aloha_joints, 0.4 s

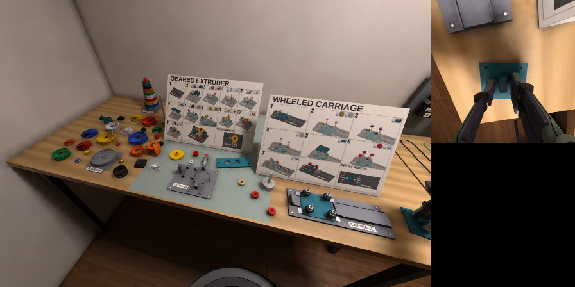R joints 85 98 -90 60 -83 93 -103, 608 -531 31, 0 0 -100, 98 -19 0, 28. Torso joints 604. Base. Camera 238 21 522, 73 18 -65, 24 -97 0
[1.478, 1.702, -1.573, 1.053, -1.455, 1.630, -1.799, 0.23, 0.604, 0.000, 0.000, 0.000]

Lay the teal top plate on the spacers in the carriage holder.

[1.478, 1.702, -1.573, 1.052, -1.455, 1.630, -1.799, 0.06, 0.604, 0.000, 0.000, 0.000]
